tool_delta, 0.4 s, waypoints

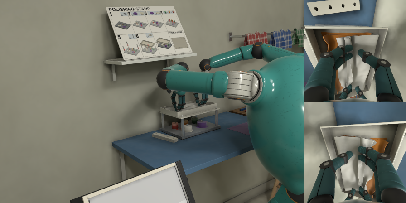R 254 403 1747, -16 96 24, 51 29 -81, 12, tips 0 -15 145, 12 14 147, -12 14 147. L 111 401 1657, -15 96 25, -49 -29 82, 12, tips 0 15 146, 12 -14 146, -12 -14 147. Base. Camera 558, -2 21 98, 100 7 0

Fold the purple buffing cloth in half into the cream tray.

R500535490489500500499t500500500i500500500m500500500 L500470492512500500501t500501500i500500500m500500500 B500500500
